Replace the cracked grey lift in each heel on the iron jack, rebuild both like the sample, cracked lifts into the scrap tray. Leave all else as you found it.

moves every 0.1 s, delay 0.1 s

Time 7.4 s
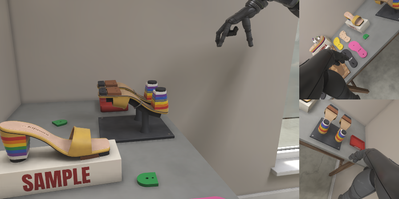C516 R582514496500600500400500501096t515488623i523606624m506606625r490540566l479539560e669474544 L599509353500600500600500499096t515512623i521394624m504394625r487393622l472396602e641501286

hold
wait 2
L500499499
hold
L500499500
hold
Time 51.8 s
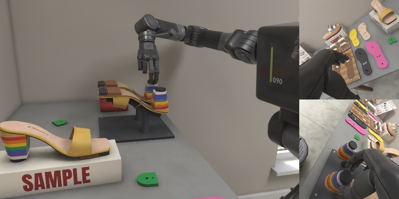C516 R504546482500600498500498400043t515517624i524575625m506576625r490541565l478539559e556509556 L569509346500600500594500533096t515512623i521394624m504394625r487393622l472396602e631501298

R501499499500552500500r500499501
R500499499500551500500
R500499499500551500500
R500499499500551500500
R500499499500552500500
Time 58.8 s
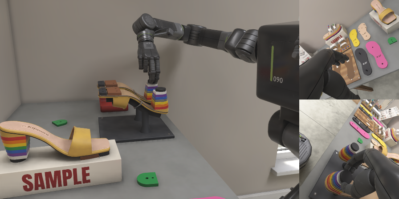C516 R504546482501600498527498404029t514525624i524569625m507569625r490542556l478541551e554507555 L569509346500600500594500533096t515512623i521394624m504394625r487393622l472396602e631500299

R501499500500500500500t501499500i500502500m500502500
R501499500500527500500t500499500i500503500m500503500
R502499501500546501500t500498500i500503500m500503500
R502499500500554501500t500494500i500505500m500505500r500500502l500499502
R501499499500555500500r500498503l501497503
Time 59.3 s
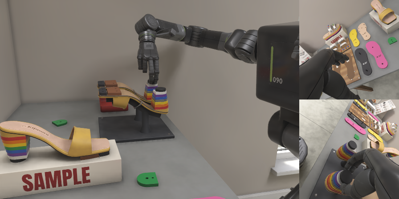C516 R504546482500600498489498401038t514521625i524573625m507573626r490541557l478541552e560512558 L569509346500600500594500533096t515512623i521394624m504394625r487393622l472396602e631501299

R500499499500552500500t501497500r500499505l501498505
R500499499500551500500
R500499499500551500500l500500503
R500499499500551500500r500500502
R499499499500551500500r500500502l500500502
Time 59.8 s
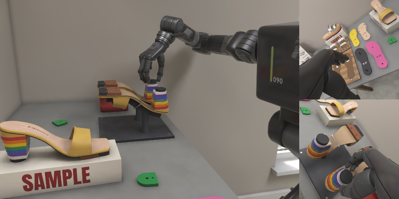C516 R505546482499600499415498448043t515518625i524575625m507576626r490540563l478539557e565516561 L569509346500600500594500533096t515512623i521394624m504394625r487393622l472396602e631501299

R499499499500553500500r500500502
R499499499500553500500r500500502l500500502e465464480
R499499499500554500500t500505500i500497500m500496500r500500502
R499498500500556500500t500506500i500496500m500494500e456452462
R500500500500556499500i500496500
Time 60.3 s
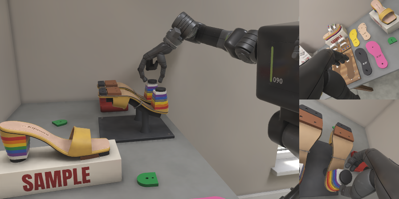C516 R504546482498600500408498539037t515521625i524573625m507572626r490540566l478539560e548499549 L569509346500600500594500533096t515512623i521394624m504394625r487393622l472396602e631501299

R499500500501548499500t500505500i500496500m500494500
R500500500501532499500t500505500i500496500m500494500
R500499500501506500500t500500499i500496501m500499500
R501499501500480500500i500498500e513506514
R501500501500459500500t501506499m500495498r500500499l501500499
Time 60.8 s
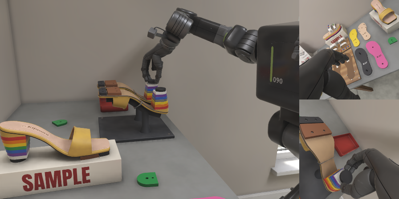C516 R504546482498600501426498567031t515523624i524569626m507569626r490540566l478539560e540493541 L569509346500600500594500533096t515512623i521394624m504394625r487393622l472396602e631501299

R501500501500447499500t500511499i499498499m500493498r500500497l501501498
R501499500500443500500t500514498i499495499m500492498l501500497
R500499500500444501500r500500497l501500497
R500499499500446501500t497512497r500500497
R500500500500448500500r500500497l501500498
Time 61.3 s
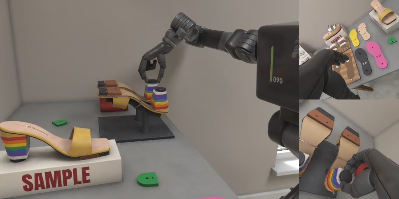C516 R504546482498600500401498488028t517526625i524569626m506568626r490540563l479539556e557509557 L569509347500600500594500533096t515512623i521394624m504394625r487393622l472396602e631501299

R500500499499448500500r500500497l500500498
R500499500499448500500
R501499499500448501500t496512497i500494498r500501497l500500498
R500499499500449501500
R501499499500447500500
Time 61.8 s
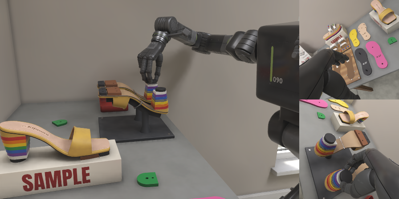C516 R504546482499600498449498414028t517526625i524569625m506569626r490540558l479539553e566517561 L569509346500600500594500533096t515512623i521394624m504394625r487393622l472396602e631501299

R500499500500445500500t496511497i499497499r499501498l500501499e472476486 Le500500501
R501500499500446500500i499496499m500493497l500501499
R500499499499455500500t498512497m500492497r500501499l500501499
R501499499499467500500i500495499m500493497r500502499l500501499e478484484
R502498499500479500500m500494498
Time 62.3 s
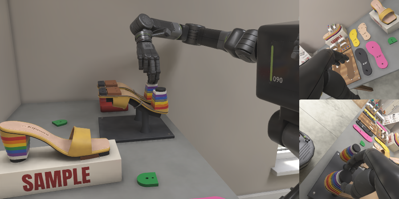C516 R504546482501600497532497405028t514525624i524569625m506567625r490542556l478540552e552507554 L569509346500600500594500533096t515512623i521394624m504394625r487393622l472396602e631501298

R502497500500488501500l500501499
R502496500500493500500
R502495500500495500500
hold
hold
